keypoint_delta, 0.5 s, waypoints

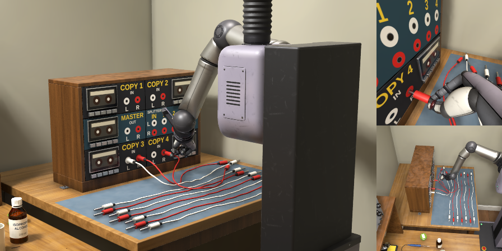R -48 460 1868, -57 72 39, 72 21 66, 0, tips 13 32 105, 14 46 106, 5 36 56, -9 34 51. Base. Camera 1334, 0 19 98, 100 0 0

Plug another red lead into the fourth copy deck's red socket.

R484499516499499501499499501t502521492i504479491m500501496r500502496 B500500500
